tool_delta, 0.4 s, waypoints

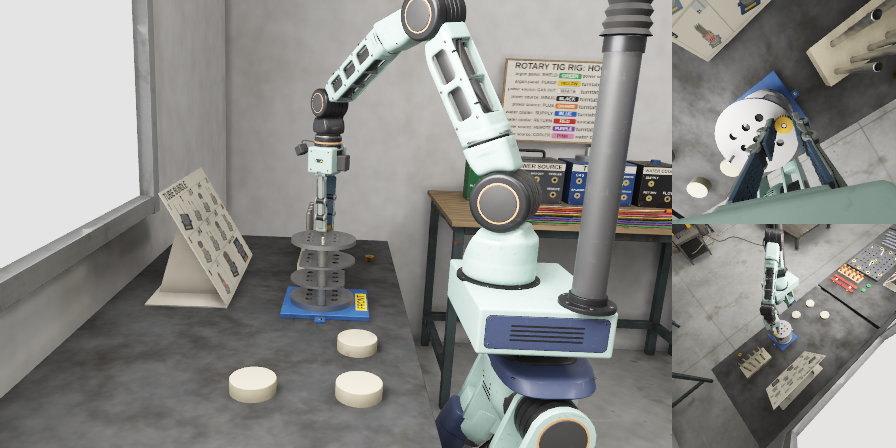R -14 320 1368, 0 100 0, 37 0 93, 28. Base. Camera 1360, 1 23 97, 100 -4 0

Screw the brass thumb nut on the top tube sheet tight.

R500500500501499599472 B500500500
